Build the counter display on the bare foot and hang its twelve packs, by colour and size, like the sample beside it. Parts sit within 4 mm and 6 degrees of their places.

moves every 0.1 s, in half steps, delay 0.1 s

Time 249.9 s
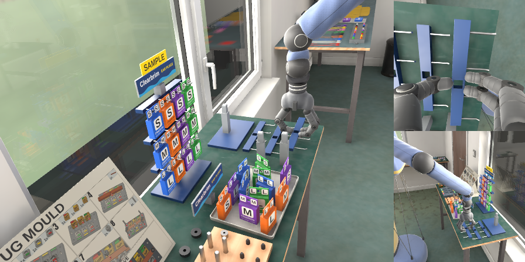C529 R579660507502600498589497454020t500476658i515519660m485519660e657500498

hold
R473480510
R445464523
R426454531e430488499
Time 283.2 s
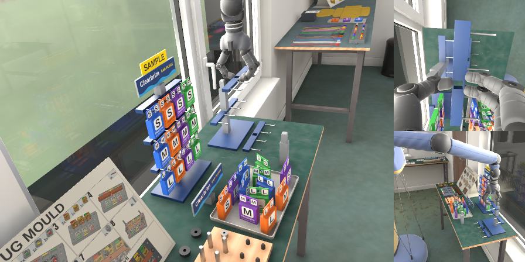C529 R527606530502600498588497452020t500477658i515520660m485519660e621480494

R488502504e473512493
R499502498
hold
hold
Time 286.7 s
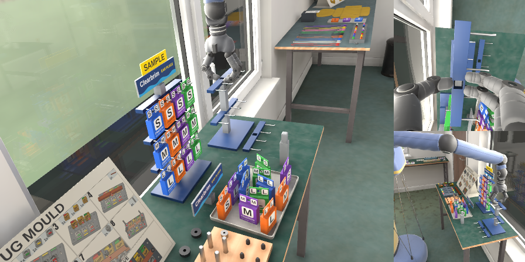C529 R515610537502600498589498454020t500477658i515520660m485519660e603483487

R501508494
R501506494
R501506494
R502506496
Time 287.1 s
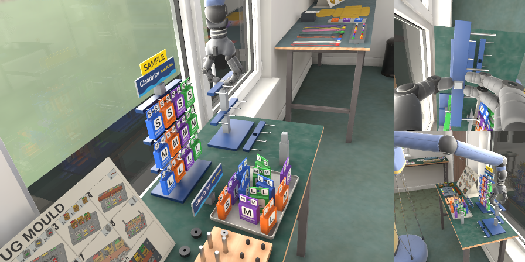C529 R515613537501600497589498454020t500477658i515520660m485519660e603485487

R502506496
R502506496
R502508496
R502508496
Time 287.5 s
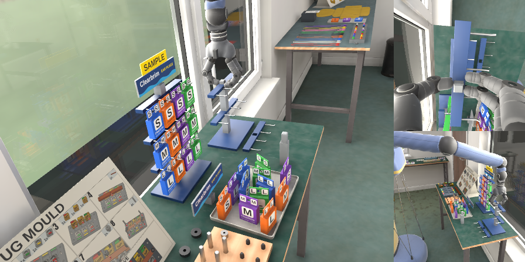C529 R515615537501600497589498454020t500477658i515520660m485519660e603487487

R502508496
R500506497
R500506497
R502494496
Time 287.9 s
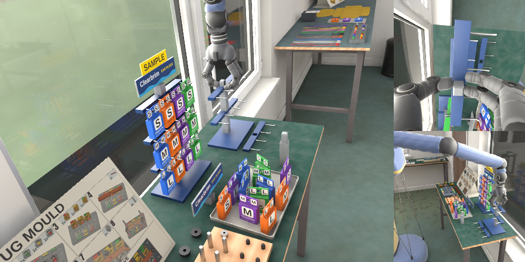C529 R515617537501600498589498454020t500477658i515519659m485519660e602488486

hold
hold
hold
R501496494
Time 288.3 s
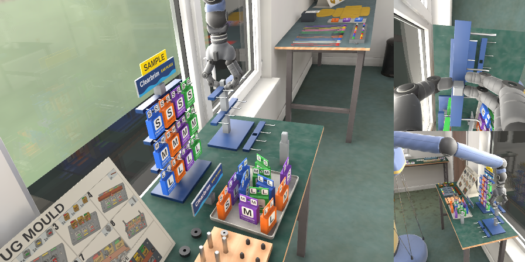C529 R515617537501600497589498454020t500477658i515519660m485519660e602488486

hold
hold
hold
Rt500508497i500492497m500492496
Rt500503499i500497499m500497499
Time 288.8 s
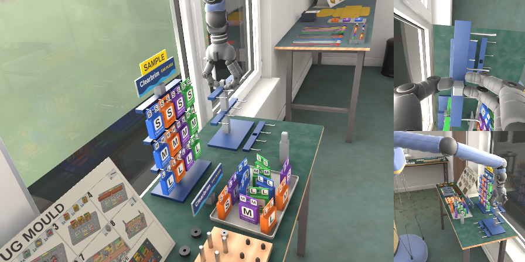C529 R515617537501600498589498454020t500477658i515519660m485519660e602488486

Rt500499500i500501500m500501500
Rt500498500i500502500m500502500
Rt500497500i500503500m500503500
Rt500496500i500504500m500504500
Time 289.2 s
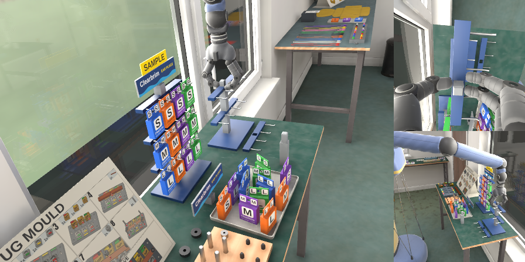C529 R515617537501600498589498454024t500474658i515521660m485521660e602488486

hold
hold
Rt500501500i500502500m500502500
Rt500501500
R502490496t500498500i500504500m500504500
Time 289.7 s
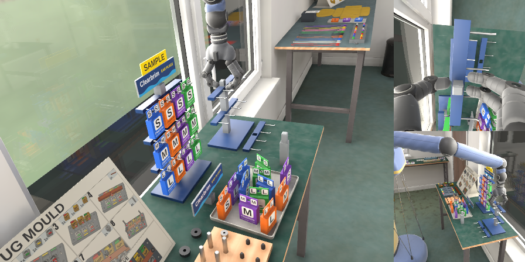C529 R515617537501600497589498454031t500471658i515525660m485525660e602488486

R502460496i500504500m500504500
R507428490i500504500m500504500
R530422466494500502500t500498501
R554434441487500507500
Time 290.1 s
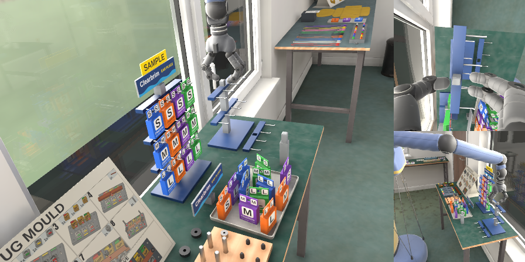C529 R516608535501600497589498454037t500469658i515529660m485529660e605483488

R570450430484500509500t500499500
R574468422481498508500
R573496420480498510500
R570518420480500510500e599524517
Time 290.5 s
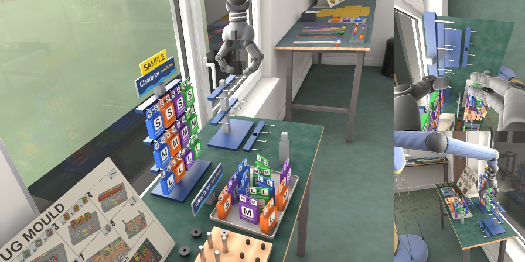C529 R531599520494599487589499455039t500468658i515530660m485530660e630477496

R570536422480500510500e591530513
R568548424480500510500
R566560428480498510500
R562566433480498510500
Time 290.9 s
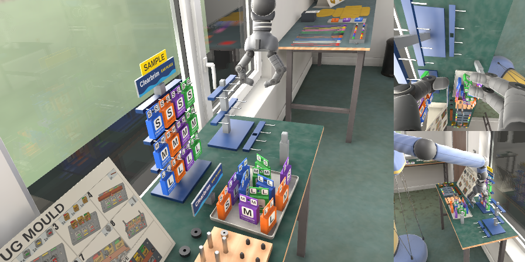C529 R546608504488596474589499455039t500468658i515530660m485530660e652482499

R557576439481500508500
R552584445483500510500
R549586448483500510500
R544586451484500509500e527548493
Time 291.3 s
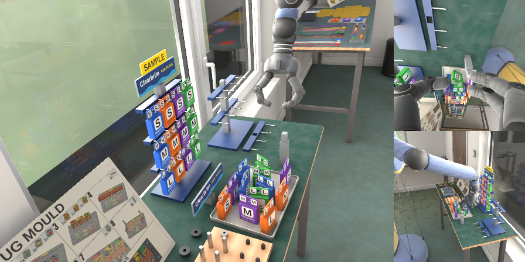C529 R558625491482591462590499456039t500468658i515530660m485530660e666493499

R527576456487500507500e510540493
R511558465494500505500
R502532479
hold
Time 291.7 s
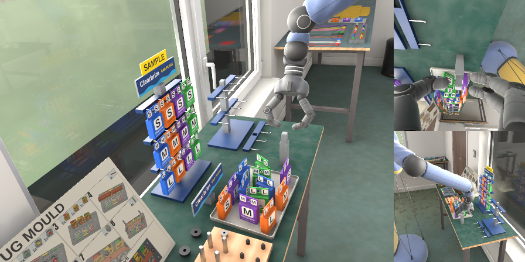C529 R563640483479587455590499456039t500468658i515530660m485530660e670501498

hold
hold
hold
hold
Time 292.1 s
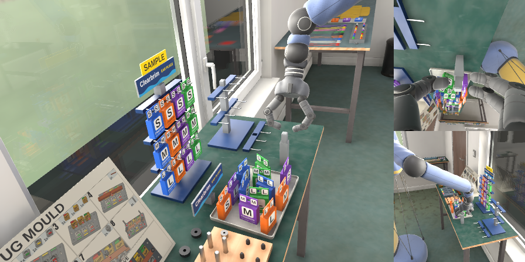C529 R563640483478587455590500456039t500468658i515530660m485530660e670502498

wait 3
R499496496
R498498497
R498498497
hold
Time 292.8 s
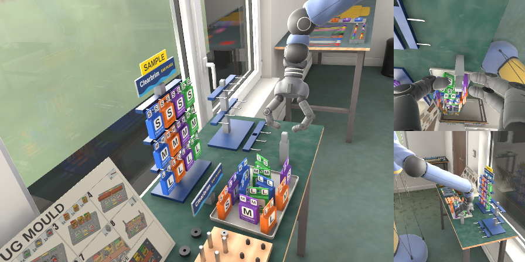C529 R562640483478587455590500456039t500468658i515530660m485530660e670502498

hold
R495518486
R491538477
R488544474
R488540477500502500500
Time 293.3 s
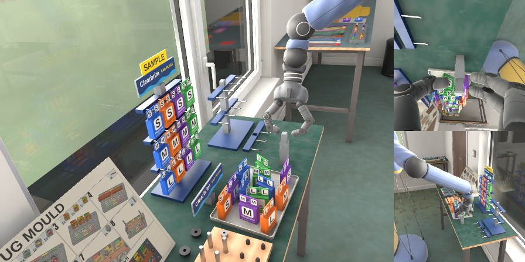C529 R561645481478587455590500456039t500468658i515530660m485530660e667505497

R489536478
R493530480
R497514485501500502500
R498502494
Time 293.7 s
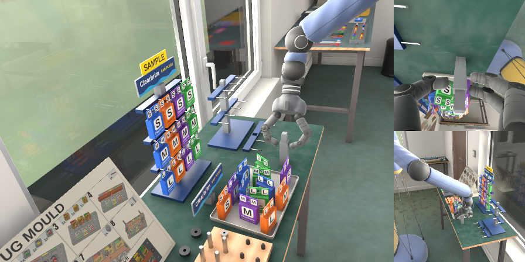C529 R559654477478587455589499455039t500468658i515530660m485530660e664511496

hold
Rt500505500i500496500m500495500
Ri500495500
Rt500505500i500495500m500495500
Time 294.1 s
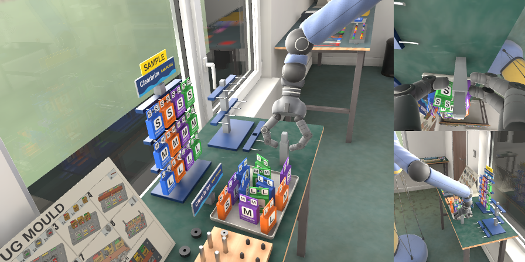C529 R559654476478587455589500455038t500469658i515530660m485529660e664511496

Ri500495500m500495499
Rt500502500i500495500m500495499
Rt500502500i500495500m500495500
Rt500503500i500495500m500495500
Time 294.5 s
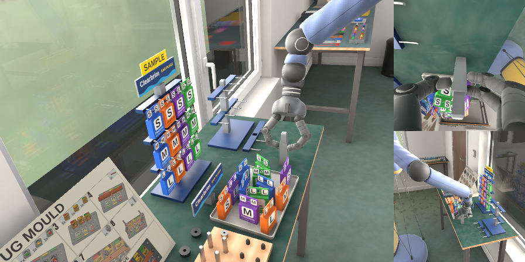C529 R559654476478587455589500455026t500474658i515523660m485523660e664511496

Rt500499500i500499500m500495500
Rt500501499i500499499m500499499
Rt500504497i500497498m500498498
Rt500508496i500494497m500496497
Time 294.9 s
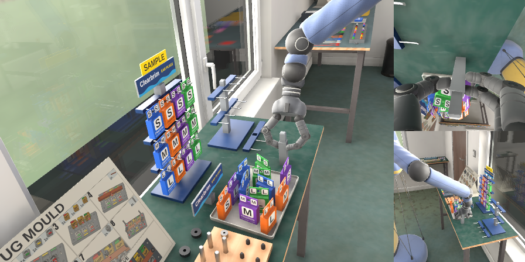C529 R559654476478587455589500455024t500474659i515521660m485519660e664511496

Rm500495497
R500492497t500508498i500493498m500493498
R500476497
R500460497
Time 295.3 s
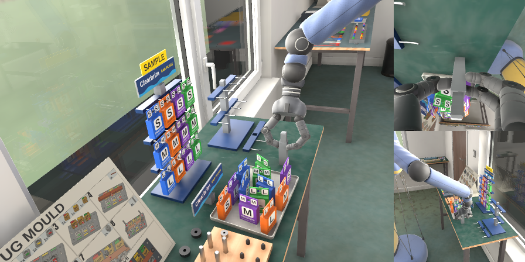C529 R559654476478587455589500455021t500476657i515520660m485519659e664511496

R500456497t500508497i500493497m500493497
R502462499
R502476499
hold
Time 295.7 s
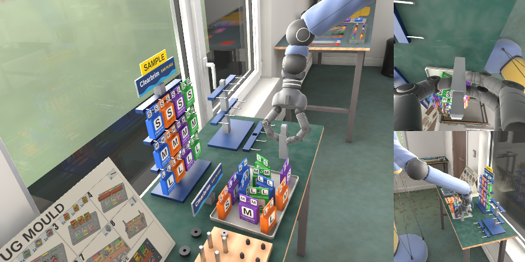C529 R559646476478587456589500455021t500476658i515520660m485519660e667507497

hold
hold
R486468515500516500500e511486502
R475436533500534500500
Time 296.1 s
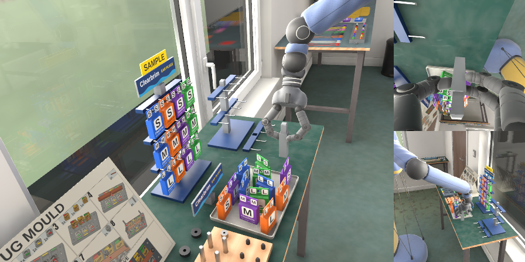C529 R559645476478587455589500455021t500476658i515520660m485519660e667507497

R468416545500544500500
R465414547500548500500
R459412552500550500500
R455414554500550500500
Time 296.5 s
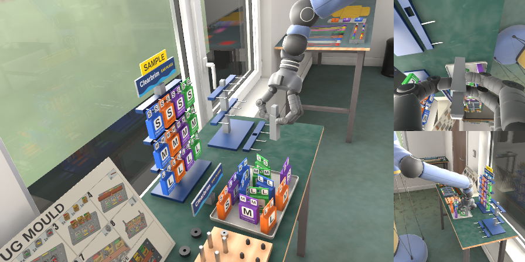C529 R552630486465587464572500430021t500476658i515520660m485519660e676501497

R455418557500550500500
R453420558501550502500e508482501
R452422560501550502500e500480503
R451426562502550499500e484484505
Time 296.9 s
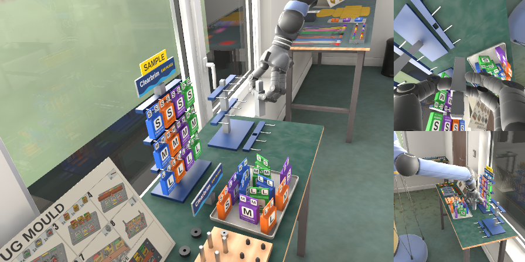C529 R541612499455587480540500409021t500476658i515520660m485519660e680497497

R450428564502550499500e472488505
R447432563500550500500e465488506
R442440567501550502500
R441448572503550500500
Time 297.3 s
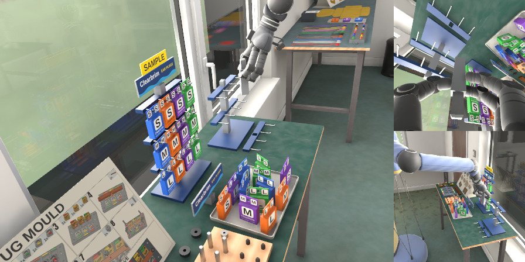C529 R530597514451587498503500400021t500476658i515520660m485519660e676493498

R439456576502550499500
R438464574502548499500
R453488554502538499500e431504500
R472508533503524500500e450506499
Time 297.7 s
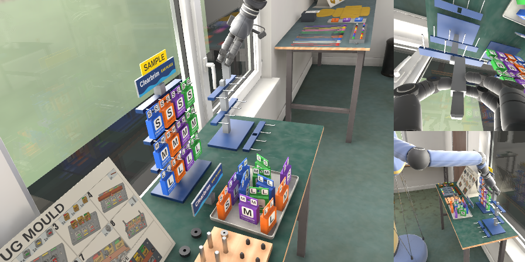C529 R516588532453587516467500406021t500476658i515520660m485519660e662493499

R489510513503510500500
hold
hold
R501496494502500499500
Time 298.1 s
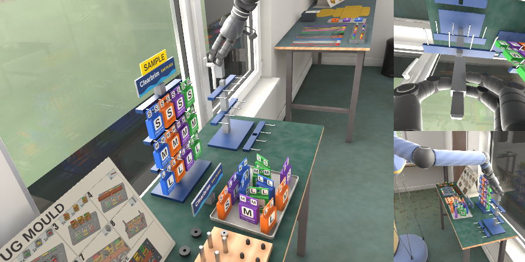C529 R513590537456587522457501410021t500476658i515520660m485519660e656493499

R499498496
hold
hold
hold
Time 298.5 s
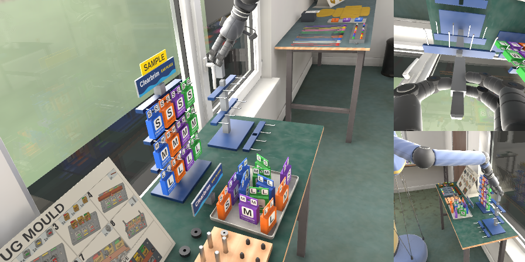C529 R512590536456587522457501410021t500476658i515520660m485519660e655493499

hold
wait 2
R500500497
R502506496
R502508496
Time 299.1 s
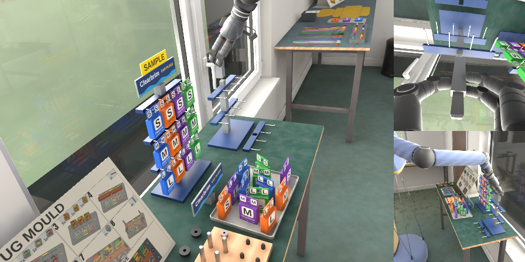C529 R513590537456587522457501410021t500476658i515520660m485519660e656493499

R503506498
R503506498500498500500
R503508498
R503508498
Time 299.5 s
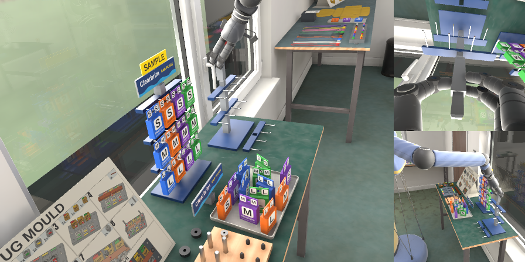C529 R513593537456587522457501410021t500476658i515520660m485519660e656494499

R503506498500498503500
R502506496
R502506496
R500508497
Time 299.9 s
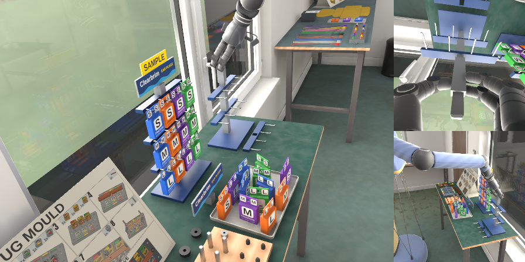C529 R514595537455587521458500409021t500476658i515520660m485519660e657495499

R500508497
R500508497
R500508497
R502508496
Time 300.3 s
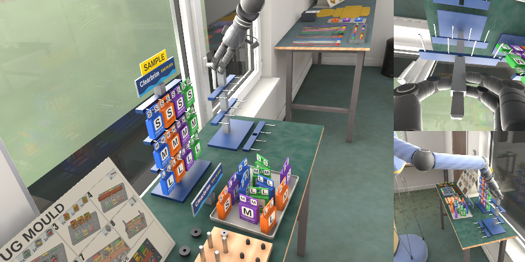C529 R514598537455587521458500409021t500476658i515520660m485519660e657497499

R501506494
hold
R500496497t500507498m500492496
hold
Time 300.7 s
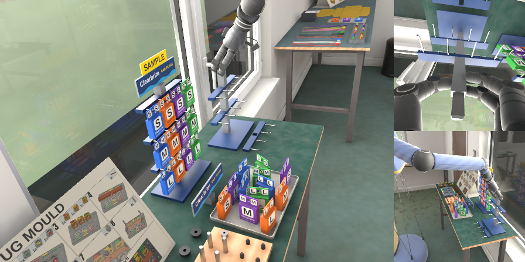C529 R514599537454586521458500409020t500477658i515520660m485519660e657497499

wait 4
Rt500504499i500496498m500496498
Rt500501500i500499500m500499500
Rt500499500i500501500m500501500
Rt500497500i500503500m500502500
Rt500496500i500504500m500504500
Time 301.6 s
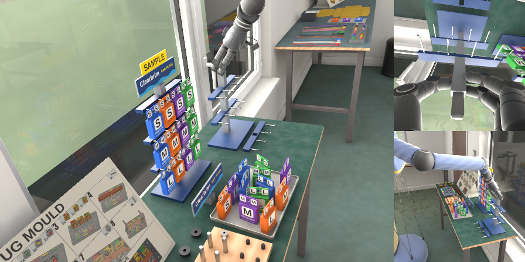C529 R514599537455587521458500409023t500475658i515521661m485520660e656497499

Rt500495501i500506500m500506500
Rt500498500i500504500
hold
hold
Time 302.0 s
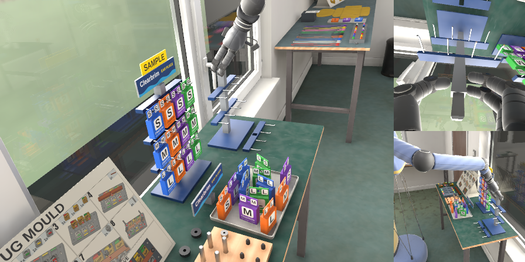C529 R514599537455587521458500409033t500471659i515526660m485526660e657497499

hold
R505482494t500496500i500505499m500505499
R521456488
R539444479500496497500t500499500i500501500m500501500
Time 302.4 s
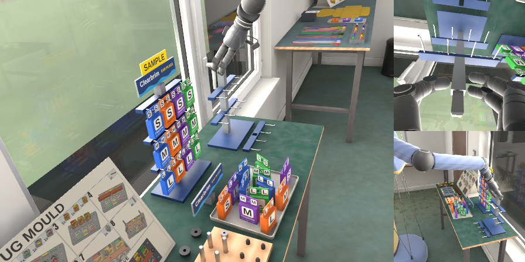C529 R514597536455587521458500409037t500469658i515529660m485529660e657497499

R556458472501484492500t500502500
R564488466502470489500
R570522464504460485500
R575548463504452482500e529494499
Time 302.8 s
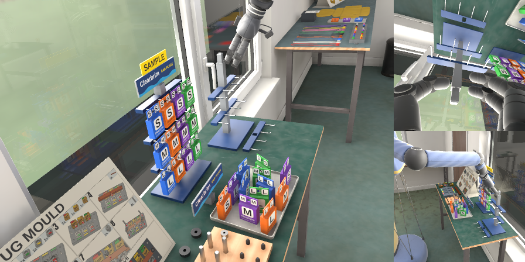C529 R527591530457589516473504404036t500470658i515529660m485529660e668492499

R572558463505450479500
R569560465505448479500
R563566467503448480500
R556574472503448480500
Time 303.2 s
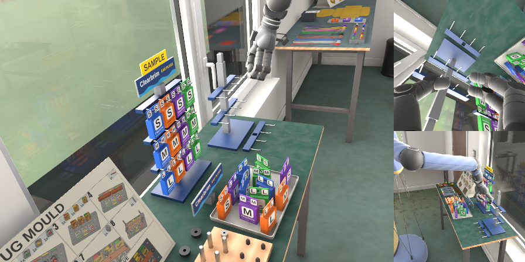C529 R543605523466594505512509401036t500470658i515529660m485529660e673491499

R547584476506448481500
R533590484506450481500
R519592492505450479500e424522501
R501590502506448478500e400522498
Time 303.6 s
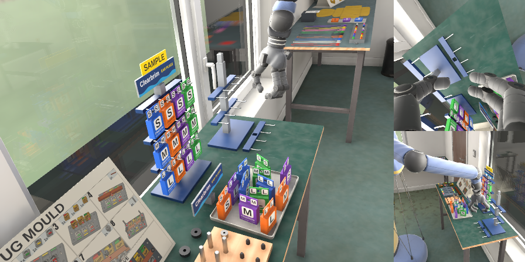C529 R552624519480598497550508414036t500470658i515529660m485529660e668495499

R480588510508446480500e377528493
R463584517508448480500
R455576523507452483500
R458570520507460485500
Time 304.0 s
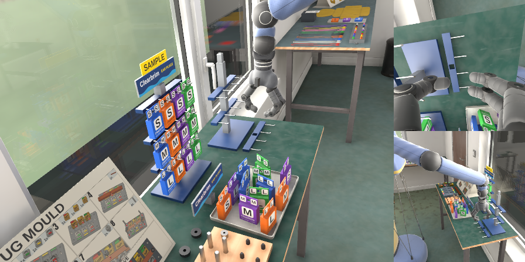C529 R547644523496600496580501441036t500470658i515529660m485529660e644501497

R472562513506476491500
R486544505504488495500
R498520501
hold
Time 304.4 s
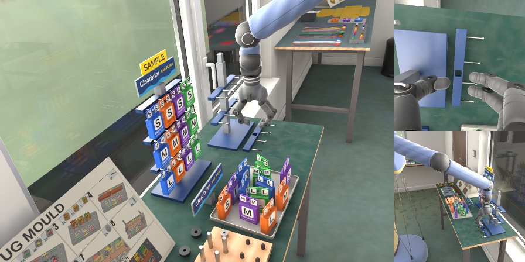C529 R542656525503600498589496455036t500470658i515529660m485529660e624508492

hold
hold
hold
hold
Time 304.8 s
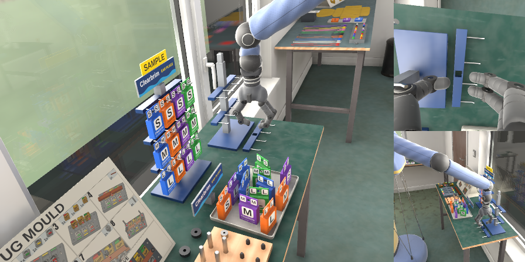C529 R542657526503600498589497455036t500470658i515529660m485529660e623509491

hold
hold
hold
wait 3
R523512488
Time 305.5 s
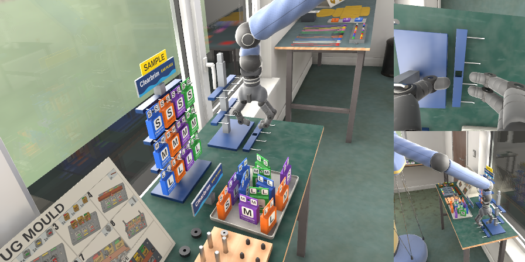C529 R542657526503600498589497455036t500470658i515529660m485529660e623509491

R542528480
R537536483501502502500
R517534493
R505520494
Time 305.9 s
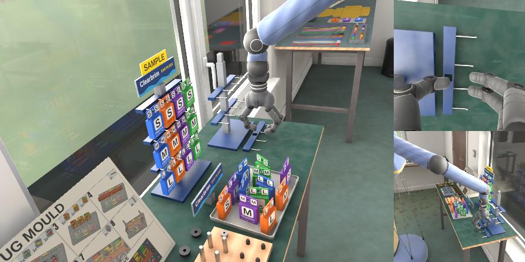C529 R549663523502600499589497454036t500470658i515529660m485529660e629511492

hold
hold
R500496497
hold
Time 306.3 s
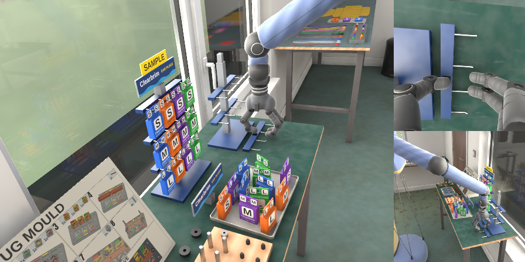C529 R549665523502600499589497454036t500470658i515529660m485529660e628513492

R500500497
R500502497
R500502497
R502500496
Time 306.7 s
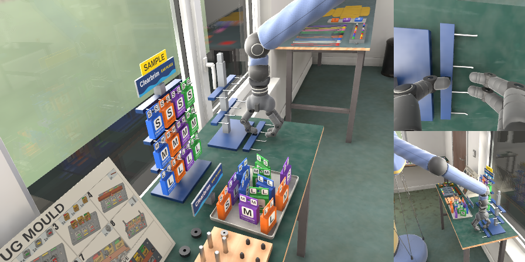C529 R549666523502600499589497454036t500470658i515529660m485529660e628513492

R511500492
R521500488
R522500486
R522500486
